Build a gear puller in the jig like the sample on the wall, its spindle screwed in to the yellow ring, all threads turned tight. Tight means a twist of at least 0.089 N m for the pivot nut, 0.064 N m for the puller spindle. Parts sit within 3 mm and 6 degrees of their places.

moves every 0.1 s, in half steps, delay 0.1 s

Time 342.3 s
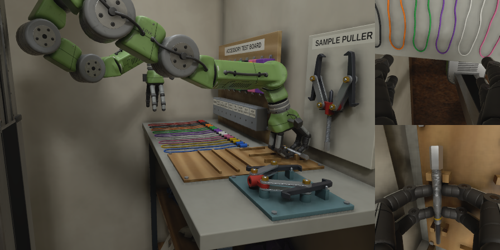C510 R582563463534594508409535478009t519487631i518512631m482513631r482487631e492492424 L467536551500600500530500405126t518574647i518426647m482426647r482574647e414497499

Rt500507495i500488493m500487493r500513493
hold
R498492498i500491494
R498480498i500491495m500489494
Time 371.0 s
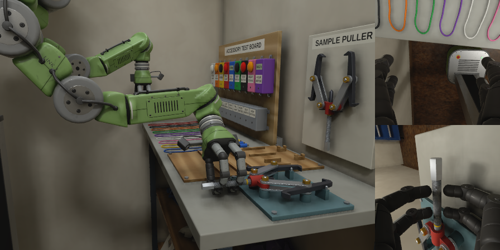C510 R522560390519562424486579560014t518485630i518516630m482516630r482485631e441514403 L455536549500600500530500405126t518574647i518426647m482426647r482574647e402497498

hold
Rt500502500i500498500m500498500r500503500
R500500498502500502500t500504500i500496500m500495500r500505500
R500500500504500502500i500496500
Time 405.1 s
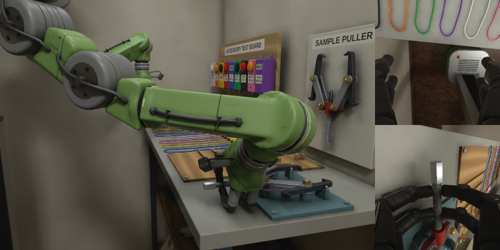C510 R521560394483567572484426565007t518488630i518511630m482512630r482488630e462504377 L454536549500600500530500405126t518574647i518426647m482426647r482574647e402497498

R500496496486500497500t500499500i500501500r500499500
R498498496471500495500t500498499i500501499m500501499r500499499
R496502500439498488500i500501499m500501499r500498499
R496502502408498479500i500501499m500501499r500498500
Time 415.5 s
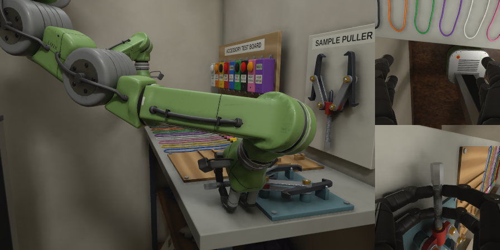C510 R521560394483567573484426565006t518489629i518511630m482511630r482489630e462502377 L454536549500600500530500405126t518574647i518426647m482426647r482574647e402497498

Rt500501500i500497499m500498499r500503499
R500496496494500501500t500499500i500501500m500501500r500500499
R500496498484500498500m500501500r500499500
R498498500469500495500t500498499i500501499m500501499r500498499
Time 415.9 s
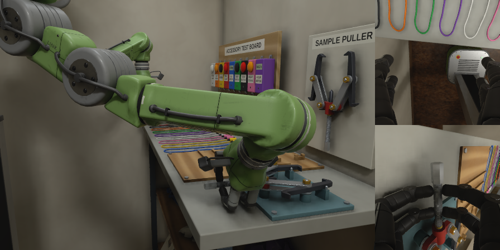C510 R522560393484570570484429568009t518488630i518513631m482514631r482488630e461503378 L454536549500600500530500405126t518574647i518426647m482426647r482574647e402497498

R496502502437498488500i500502499m500501499
R494504503406498479500t500498500
R494500503387500473500m500501500r500499500
R496500502383500473500
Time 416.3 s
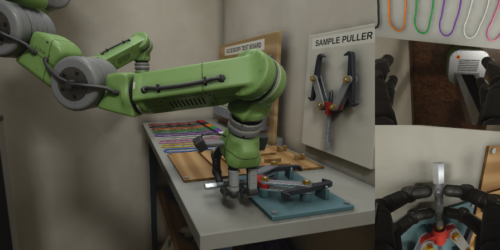C510 R521561392495598519477481595013t518486629i518515630m482515630r482487629e448506390 L454536549500600500530500405126t518574647i518426647m482426647r482574647e402497498

R498498500383500473500r500499500
R500500500391498475500
R500500500430498481500t500499501r500499501
Rr500499501e497496510
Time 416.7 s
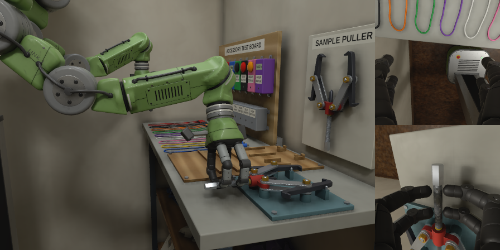C510 R522560390512586451480551584014t518485630i518515630m482515630r482486630e440510399 L454536549500600500530500405126t518574647i518426647m482426647r482574647e402497498

R498500498496500498500
R498500498
hold
Rt500503500i500498500m500498500r500503500
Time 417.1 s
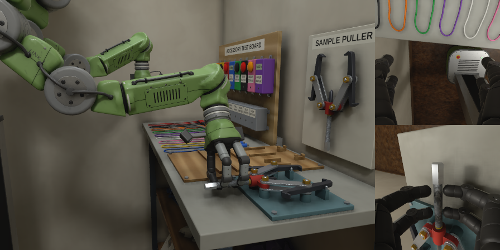C510 R522560390513585449480553583014t518485630i518515630m482515630r482485630e440509399 L454536549500600500530500405126t518574647i518426647m482426647r482574647e402497498

R498498500t500505500i500496500m500495500r500505500
R498494502i500496500
R498494502502500502500t500504500i500498500m500500501r500505500
R498496500510500503500t500501499i500496498m500496498r500504498
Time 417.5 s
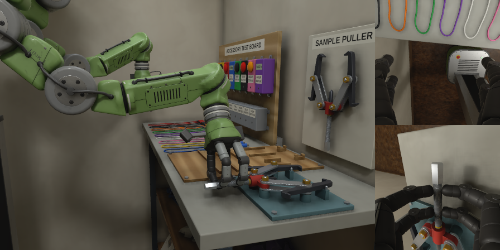C510 R522560390512585449480552583009t518489631i518513631m482513631r482488631e440509399 L454536549500600500530500405126t518574647i518426647m482426647r482574647e402497498

R498498498533500507500t500505495i500490494m500489493r500510493
R498498498555500513500t500509493i500484490m500483489r500516489
R498496498566500516500t500509493i500484489m500483489r500516489
R498496498568500515500t500508495i500485490m500484490r500515491
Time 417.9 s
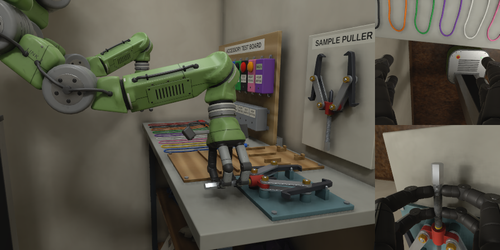C510 R522561391505598480477521595005t518490629i518512630m482511630r482490629e442508396 L454536549500600500530500405126t518574647i518426647m482426647r482574647e402497498

R498494498570500515500
R498494498570500517500
R500494498570500517500i500484490m500484489r500514493
R500496496564500514500
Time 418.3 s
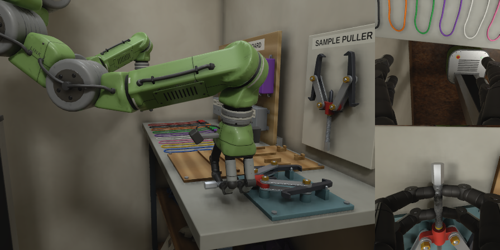C510 R522561392492596529478471593005t518491628i518512631m482512631r482491628e450505388 L454536549500600500530500405126t518574647i518426647m482426647r482574647e402497498

R500494496541500508500
R498494498516500502500t500506498i500483488m500482487r500513494
hold
hold
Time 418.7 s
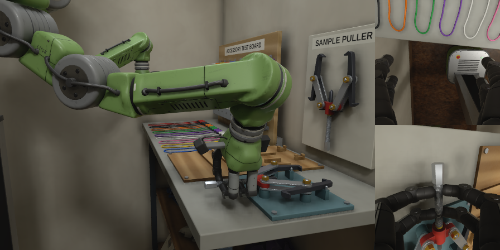C510 R522560392489588546479453586005t518491628i518513631m482512632r482491628e454505385 L454536549500600500530500405126t518574647i518426647m482426647r482574647e402497498

hold
R498496498500500500500i500482486m500482485r500512494
R498498498510500503500
R498498498529500507500
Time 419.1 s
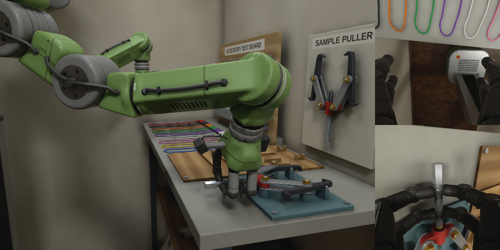C510 R522560392488587548480451585005t518491628i518512631m482512631r482491628e454504384 L454536549500600500530500405126t518574647i518426647m482426647r482574647e402497498

R500498496543500510500t501505499r500512495
R500498496549500511500
R498496496539500508500
Rm500481485r500511497
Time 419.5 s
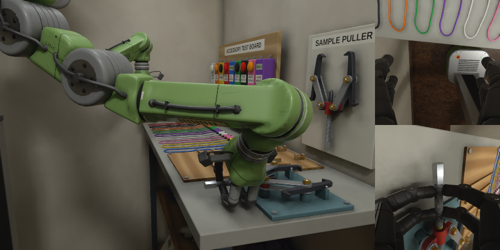C510 R521560393482568571484427567005t519491627i518512631m482512632r482491627e462502377 L454536549500600500530500405126t518574647i518426647m482426647r482574647e402497498

hold
Rt500504500i500481484m500481484r500510497
hold
Rt500502500i500490493m500489493r500506499
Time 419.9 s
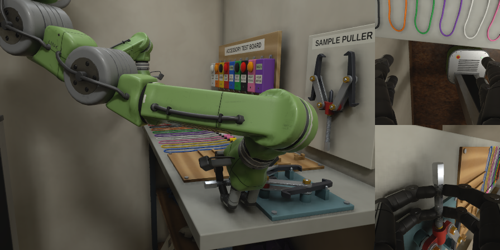C510 R521560393483567572484426565005t519491627i518512631m482512632r482491628e462502377 L454536549500600500530500405126t518574647i518426647m482426647r482574647e402497498

R500496496t501500500i500500501m500500501r500501500
R499496494t500499500i500501500m500501500r500499500
R498496496t500498500i500501499m500501499r500499500
Rt500498499i500501498m500501498r500498499
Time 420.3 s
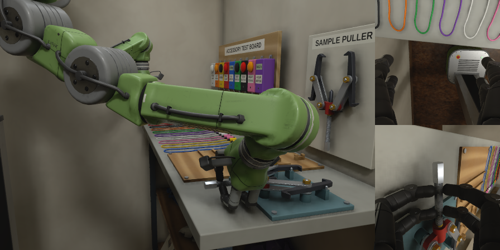C510 R522559392483567572484426565008t519490628i518514632m482514633r482490628e463501376 L454536549500600500530500405126t518574647i518426647m482426647r482574647e402497498

R498496498t500497499i500503499m500502499r500498499
R501490492t500491502i500508500m500509499r500491501
R504478480t499485503i500513499m500513499r500485502
R504466478489502495500t499482505i500516501m500516501r500481504
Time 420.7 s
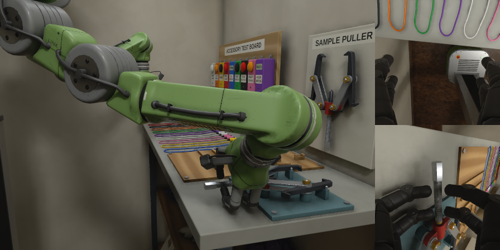C510 R522557390483567572484426565025t519480629i518522631m482522631r482482629e464500375 L454536549500600500530500405126t518574647i518426647m482426647r482574647e402497498

R503458486475504486500t500483509i500517509m500517509r500480511
R500456500462504480500t500482516i500514514m500514514r500484515
R499458510455504474500t500484513i500515512m500515512r500484513
R500460516453506474500i500510507m500510507r500490507
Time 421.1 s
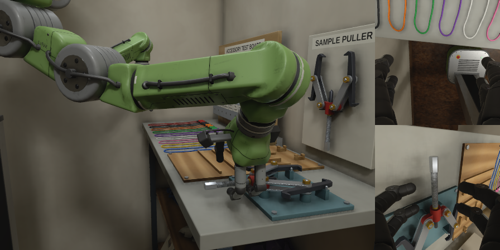C510 R523549389495584554478446581070t519456645i518542644m482542644r482458644e454502382 L454535549500600500530500405126t518574647i518426647m482426647r482574647e402497498

R500462518451506475500
R502462516453506474500
R501464514453506472500r500499500
R501468512459506476500
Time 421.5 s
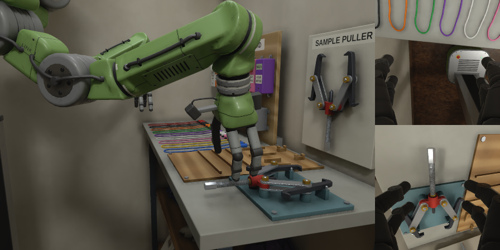C510 R524542391514596523475481595080t518452647i518548647m482548647r482452647e443505390 L454536549500600500530500405126t518574647i518426647m482426647r482574647e402497498

R499474512468504481500
R499482506479502488500
R500492502489502493500
R500498500
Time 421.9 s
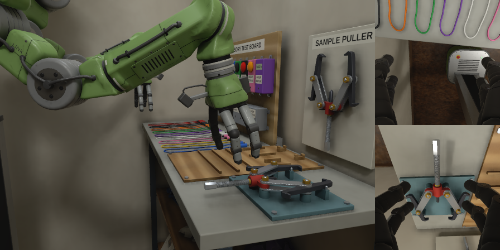C510 R525538392524597506477500597080t518452647i518548647m482548647r482452647e438506393 L454536549500600500530500405126t518574647i518426647m482426647r482574647e402497498

hold
hold
hold
hold
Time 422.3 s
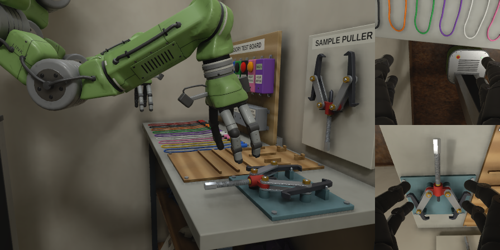C510 R525538392525597506477500597080t518452647i518548647m482548647r482452647e438506393 L454536549500600500530500405126t518574647i518426647m482426647r482574647e402497498

hold
hold
hold
hold
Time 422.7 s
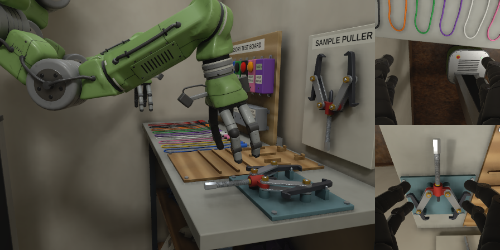C510 R525538392525597506477500597080t518452647i518548647m482548647r482452647e438506393 L454536549500600500530500405126t518574647i518426647m482426647r482574647e402497498

hold
hold
hold
hold
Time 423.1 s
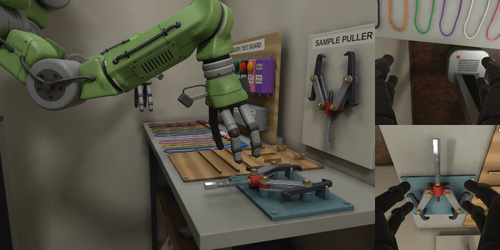C510 R525538392525597506477500597080t518452647i518548647m482548647r482452647e438506393 L454536549500600500530500405126t518574647i518426647m482426647r482574647e402497498

done
